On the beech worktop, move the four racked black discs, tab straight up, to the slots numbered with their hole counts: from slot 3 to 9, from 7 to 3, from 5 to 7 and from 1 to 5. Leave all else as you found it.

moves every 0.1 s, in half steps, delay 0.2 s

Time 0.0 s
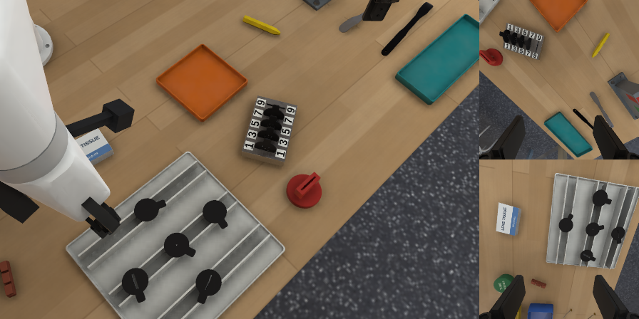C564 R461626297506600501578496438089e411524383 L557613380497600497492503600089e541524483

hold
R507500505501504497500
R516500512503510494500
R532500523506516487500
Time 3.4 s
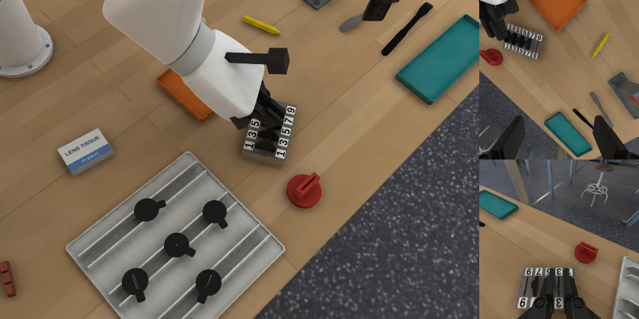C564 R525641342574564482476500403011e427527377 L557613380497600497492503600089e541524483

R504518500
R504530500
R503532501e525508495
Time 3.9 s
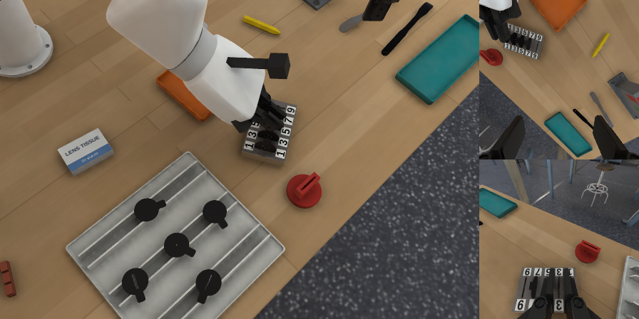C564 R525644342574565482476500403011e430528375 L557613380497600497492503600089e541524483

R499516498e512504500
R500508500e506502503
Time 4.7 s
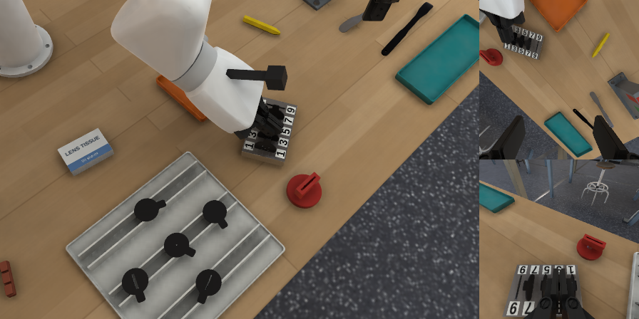C564 R525650342574564482476500403001e434530376 L557613380497600497492503600089e541524483

Re506500519
Re512500533
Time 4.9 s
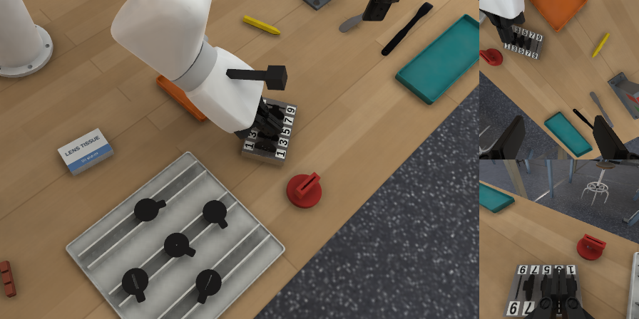C564 R525650342574564481476500403001e434530376 L557613380497600497492503600089e541524483

Re512502537
Re512502537
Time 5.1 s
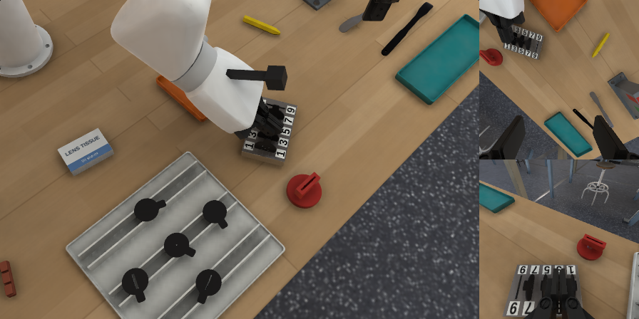C564 R525650342574564482476500403001e435530377 L557613380497600497492503600089e541524483

Re513504539
Re515506542
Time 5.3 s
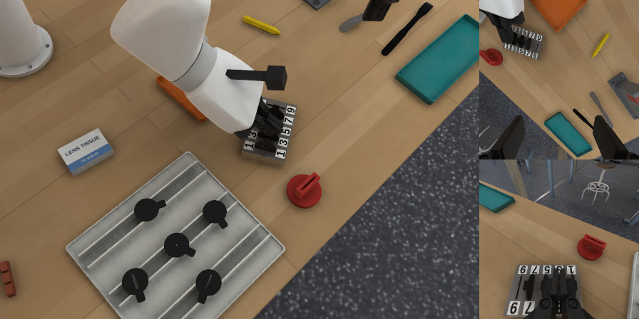C564 R525650342574564482476500403001e436530381 L557613380497600497492503600089e541524483

Re516508548
Re517510555
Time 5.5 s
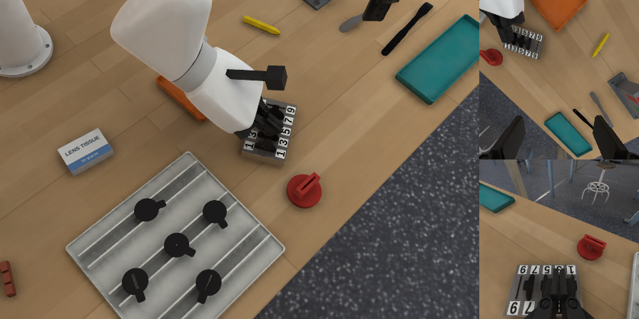C564 R525650342574564482476500403001e437530384 L557613380497600497492503600089e541524483

R498502501e519514561
Re520520571
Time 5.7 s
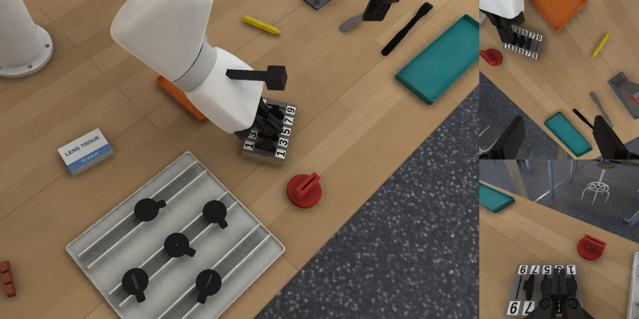C564 R525650342574565482476500403001e439531389 L557613380497600497492503600089e541524483

Re522528582
Re523538593
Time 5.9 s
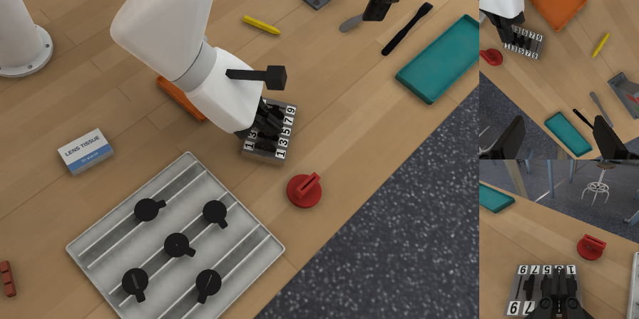C564 R525650342575564482476500403001e440532395 L557613380497600497492503600089e541524483

Re523552602
Re523566609
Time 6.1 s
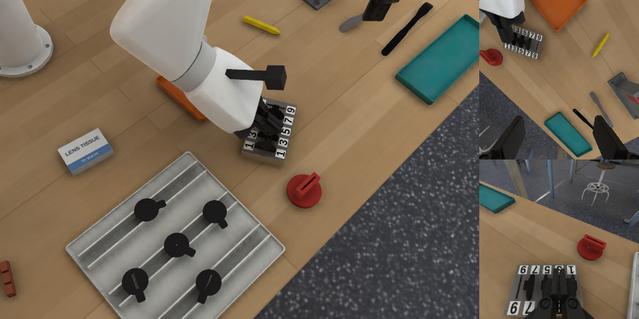C564 R525650342575564482476500403001e442534403 L557613380497600497492503600089e541524483

Re520582613
Re516598613
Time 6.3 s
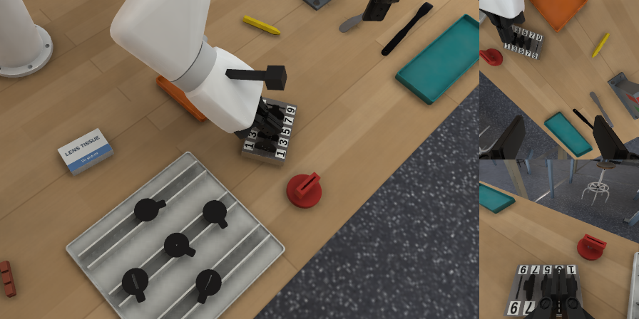C564 R525650342574564482476500403001e444539413 L557613380497600497492503600089e541524483

R500496500e506580584
R499486498e495536540
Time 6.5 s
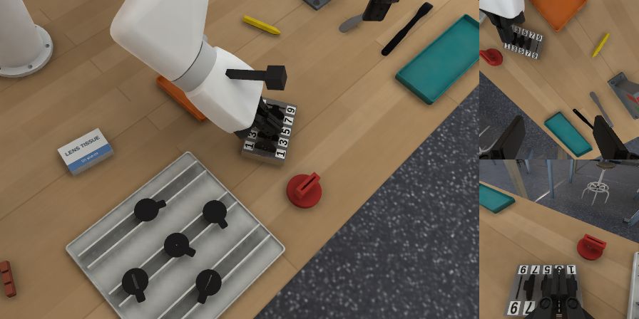C564 R525650342574564482476500403001e446547424 L557613380497600497492503600089e541524483

R499470498e484494509
R500456500
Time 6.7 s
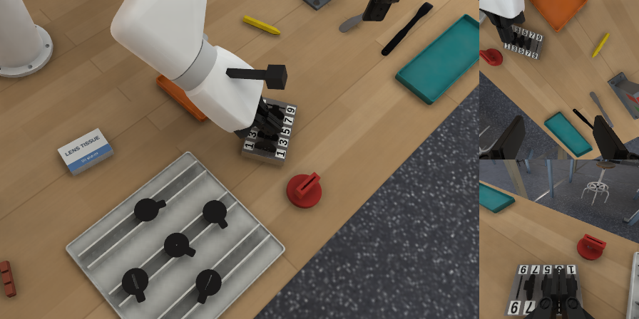C564 R525649342574565481476500403001e447556433 L557613380497600497492503600089e541524483

R502446503
R502444508
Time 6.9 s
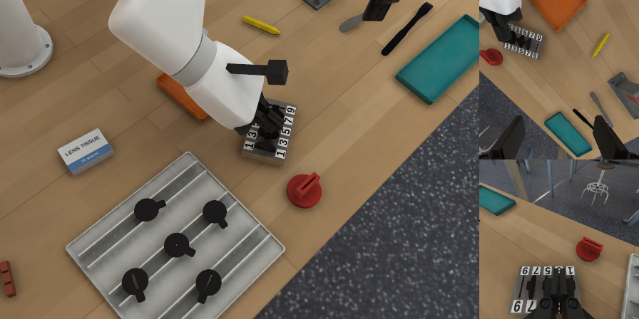C564 R525645341574564481476500403001e446556435 L557613380497600497492503600089e541524483

R505454525
R512472549
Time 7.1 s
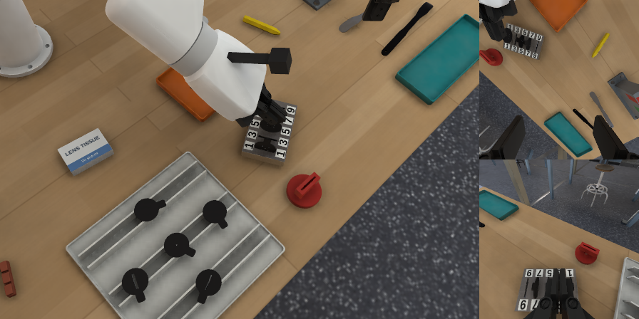C564 R525640342574564481476500403001e442553434 L557613380497600497492503600089e541524483

R519490565
R519504570
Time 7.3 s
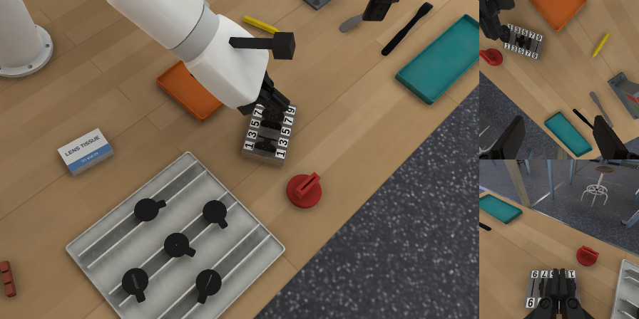C564 R526635345574565482476500403001e438550435 L557613380497600497492503600089e541524483

R515522554
R508538534
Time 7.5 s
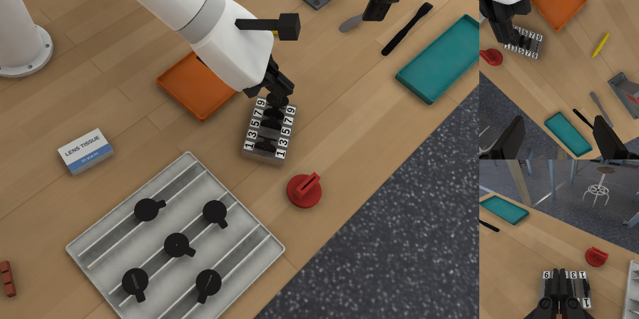C564 R528635352574564481476500403001e433550437 L557613380497600497492503600089e541524483

R502542512
R500540504
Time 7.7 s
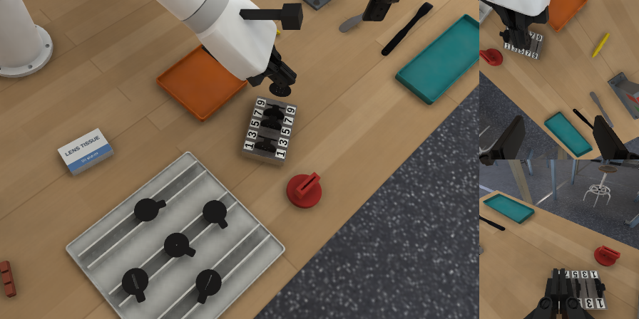C564 R529637357574565481476500403001e431551440 L557613380497600497492503600089e541524483

R502530499
R500522500
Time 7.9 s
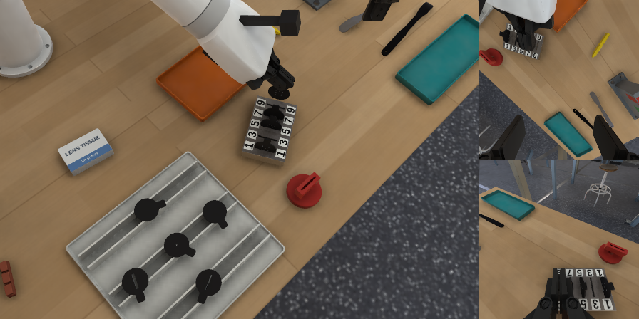C564 R529642358574564481476500403001e432554442 L557613380497600497492503600089e541524483

R500512500
R500508500
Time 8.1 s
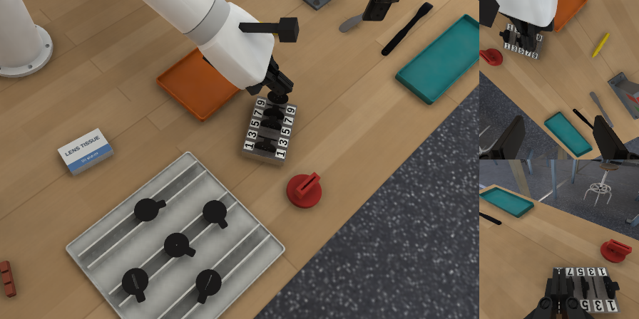C564 R530645358574564481476500403001e434557443 L557613380497600497492503600089e541524483

R500504500
hold
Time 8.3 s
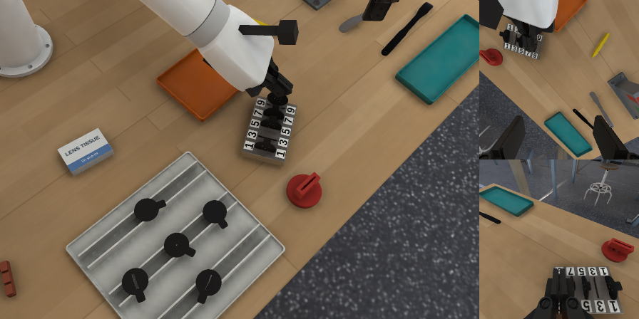C564 R529646358574564481476500403001e435558443 L557613380497600497492503600089e541524483

hold
hold
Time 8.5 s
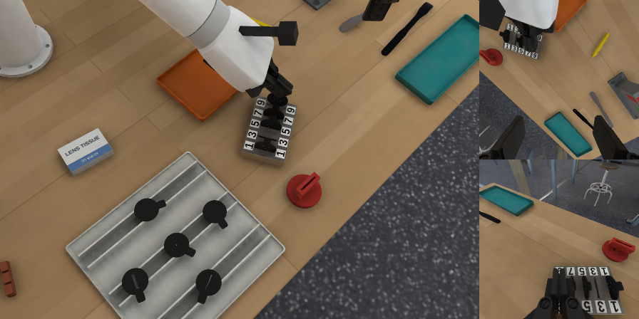C564 R530646359574564481476500403001e435558443 L557613380497600497492503600089e541524483

R499502498
R499504498
R499508498
R500510500
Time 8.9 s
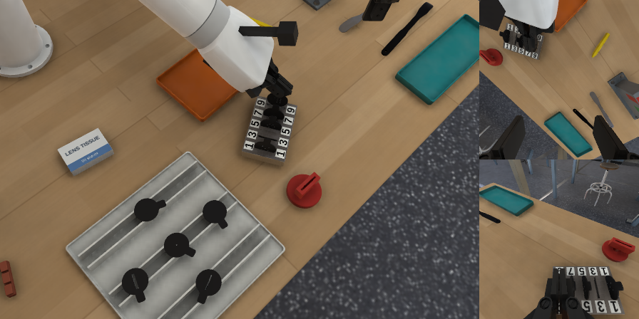C564 R529646358574564481476500403001e435558443 L557613380497600497492503600089e541524483

R500512500
R500512500
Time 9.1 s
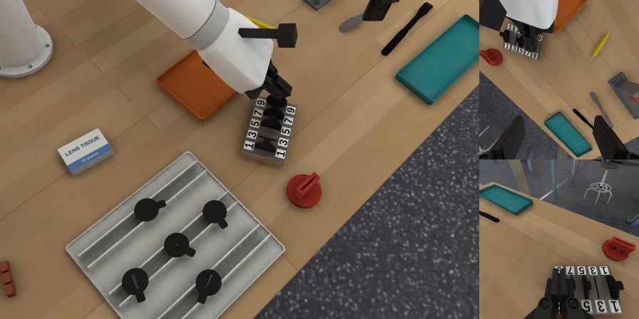C564 R529647358574565481476500403001e436559443 L557613380497600497492503600089e541524483

R500512500500500500510
R500510500500500500505
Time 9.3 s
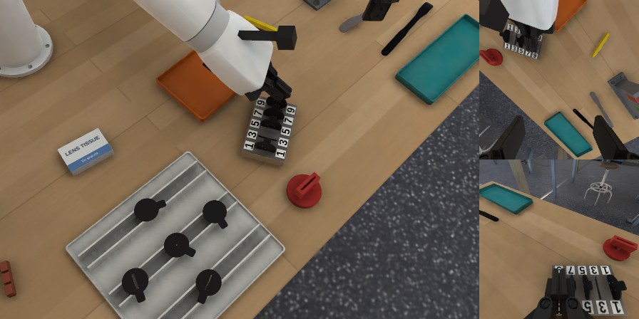C564 R529648358574564481476500403001e437559443 L557613380497600497492503600089e541524483

R500504500
hold
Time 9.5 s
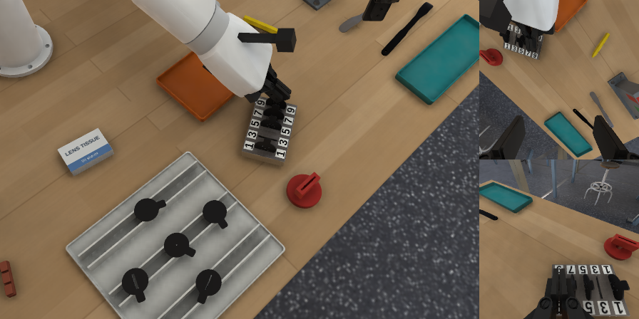C564 R529649358574564482476500403001e437560444 L557613380497600497492503600089e541524483

hold
hold
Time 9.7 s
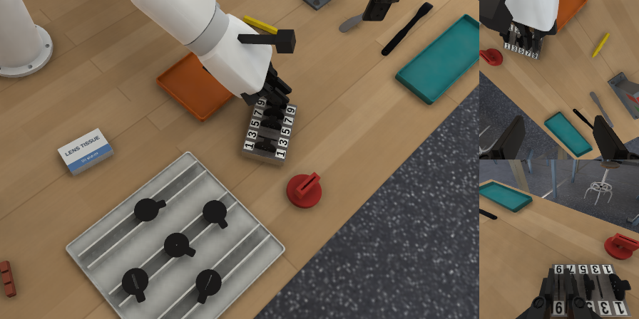C564 R529650358574564481476500403011e438561444 L557613380497600497492503600089e541524483

R500488500
R500476500
R499464498e482472489
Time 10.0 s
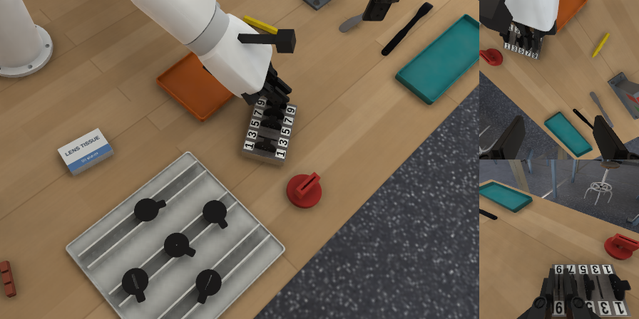C564 R529650358574564482476500403011e437561444 L557613380497600497492503600089e541524483

R497464495e483470487
R494470478e496478484
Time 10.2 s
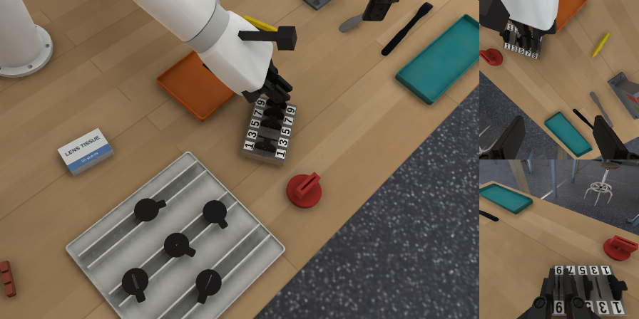C564 R530648358574564482476500403011e436559443 L557613380497600497492503600089e541524483

R493484467e508488486
R493496472e513496490
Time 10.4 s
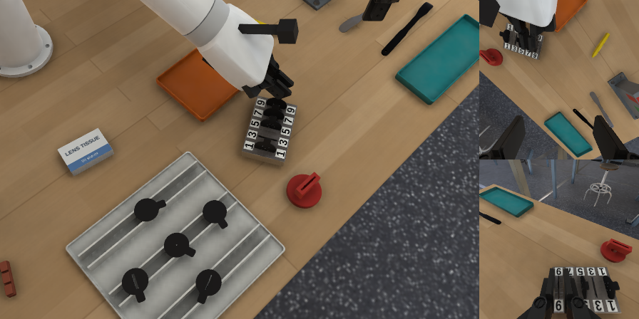C564 R529644358574564481476500403011e434556442 L557613380497600497492503600089e541524483

R498502488e510502497
R498504497e504502500
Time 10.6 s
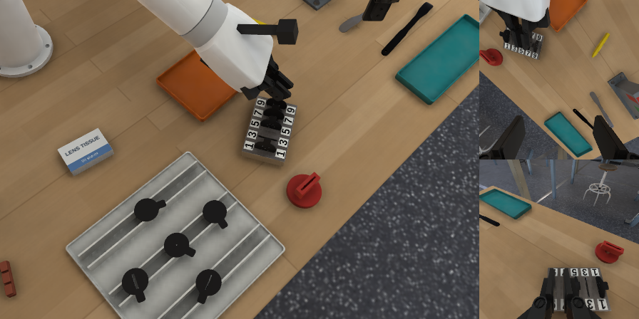C564 R529642356574565481476500403011e435555441 L557613380497600497492503600089e541524483

Re503502501
hold
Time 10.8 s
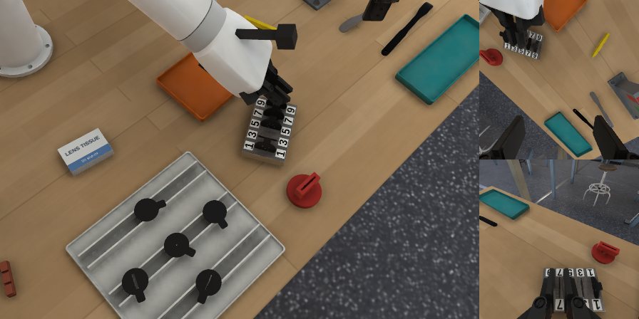C564 R528642353574564482476500403011e436555440 L557613380497600497492503600089e541524483

hold
R500518500
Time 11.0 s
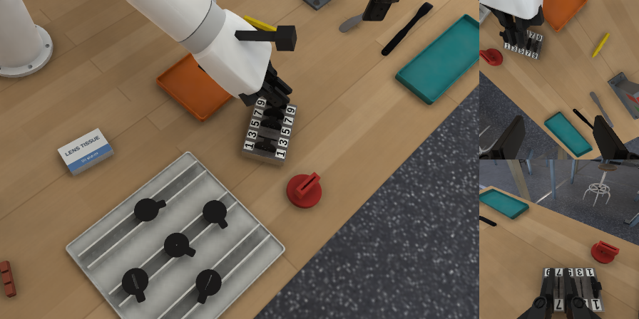C564 R528642353574564482476500403011e436555440 L557613380497600497492503600089e541524483

R501536502
R501538502
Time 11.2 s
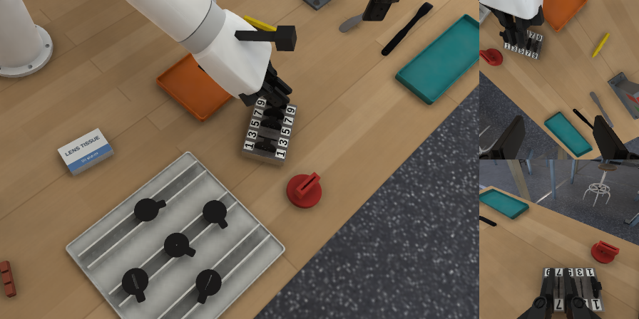C564 R528642353574564481476500403011e436555440 L557613380497600497492503600089e541524483

R500526500499500498489
R499514498
